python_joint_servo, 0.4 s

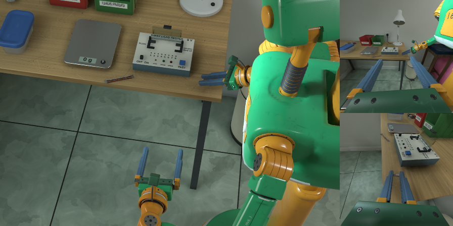R joints -63 27 13 114 -74 -11 -71, 248 -341 36, 82 -19 -54, -22 -98 2, 18. L joints 16 50 -15 95 131 -79 107, 330 92 240, -1 -99 -17, -99 -1 12, 80. Torso joints 781. Camera 259 811 1434, 5 -58 -81, -99 -14 4
right.servo_j([-1.098, 0.464, 0.235, 1.989, -1.286, -0.190, -1.233])
right.gripper.move(0.018)
left.servo_j([0.283, 0.876, -0.262, 1.650, 2.284, -1.376, 1.863])
left.gripper.move(0.080)
torso.move(0.781)

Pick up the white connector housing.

right.servo_j([-0.908, 0.207, 0.455, 1.852, -1.387, 0.359, -1.419])
right.gripper.move(0.000)
left.servo_j([0.283, 0.875, -0.263, 1.650, 2.283, -1.375, 1.862])
